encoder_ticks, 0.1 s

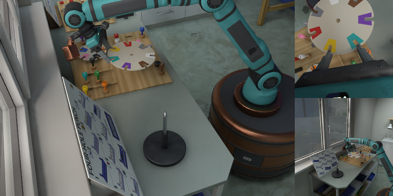R joints 11 31 66 4 112 9, 842 -130 145, -47 16 -87, 32 95 0, 76. Camera 1050 970 956, -23 -67 -70, -94 35 -2
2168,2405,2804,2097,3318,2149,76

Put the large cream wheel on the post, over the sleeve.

2138,2358,2838,2190,3297,2343,66
